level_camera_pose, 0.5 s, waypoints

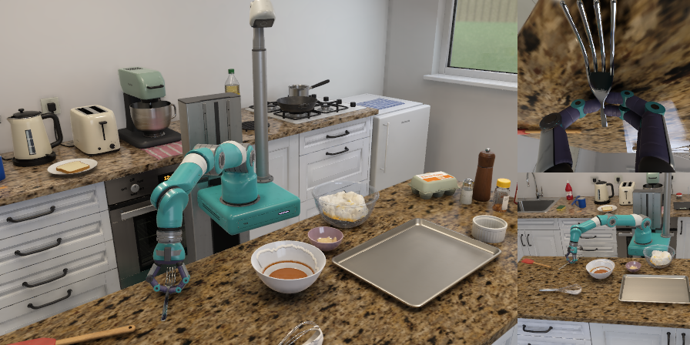R -236 659 950, -4 94 -34, 99 7 8, 3, tips 0 -11 107, 10 7 108, -10 6 109. Camera 1572, -1 35 94, 100 3 0
R441665488496594466599507508003t500500500i500500500m500500500

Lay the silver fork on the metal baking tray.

R450665499493596473600505492000t500503499i500499499m500497499
